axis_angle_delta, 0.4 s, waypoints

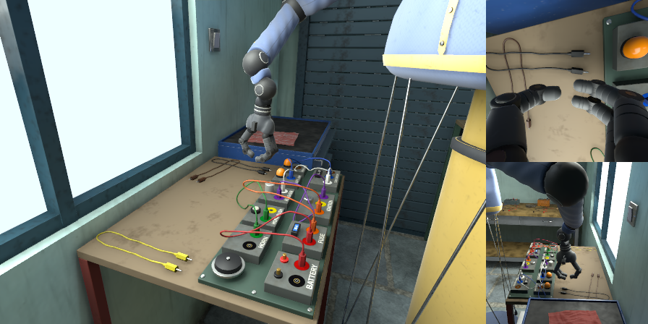R 443 -449 70, 9 -8 -99, -75 65 -13, 18, tips 0 -21 159, 15 19 160, -15 19 160. Base. Camera 600 580 453, -10 -93 -36, -99 10 1

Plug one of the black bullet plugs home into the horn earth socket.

position: 1.6 -0.8 -2.6; rotation: -0.65 -0.75 0.09 5.5; gripper: 1.8; thumb: 0.0 0.0 0.1; index: 0.0 0.1 0.0
base: 0.0 0.0 0.0
